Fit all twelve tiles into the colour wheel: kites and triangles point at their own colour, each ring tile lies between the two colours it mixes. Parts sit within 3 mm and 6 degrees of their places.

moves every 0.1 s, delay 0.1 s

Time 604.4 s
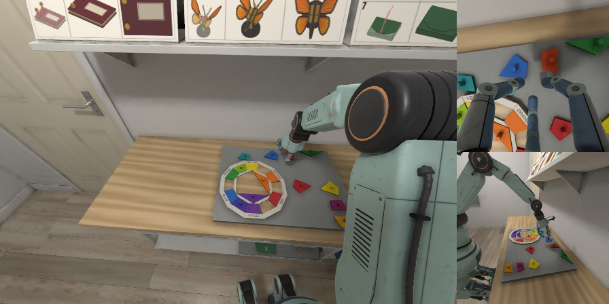C547 R572642385505594534575519437032t500476646i521512646m479512646e557531292

R527513528479498500500
R517514518479499502500
R508511509486500502500
R503507504493500501500
R501503501
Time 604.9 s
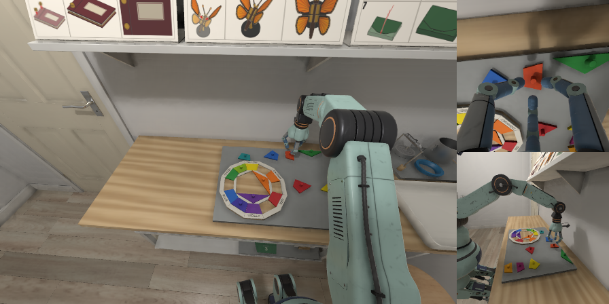C547 R582649395502600502577500436032t500476646i521512646m479512646e565557312

hold
hold
hold
hold
R499505500t500504500i497498500m504498500
R499510500500501500500
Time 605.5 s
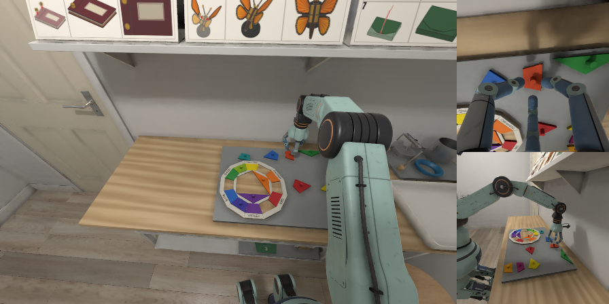C547 R582649395502600502577500436032t500476646i521512646m479512646e566559313

R500513500t500504500m504498500
R500514500t500504500i497498500m504498500
R500511500t500504500m504498500
R500507500t500504500i497498500m504498500
R500504500t500504500i497498500m504497500
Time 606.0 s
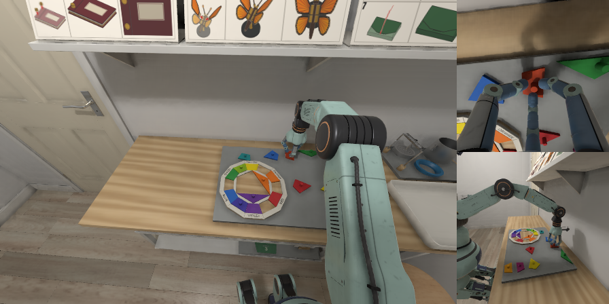C547 R582656395502600501577499436019t500483646i517510646m485509647e566561315

Rt500504500i497498500m504497500
Rt500504500i497498500m504497500
Rt500504501i497498501m505497500
Rt500504500i496498500m501500499
Rt500503498i496498498m505497497
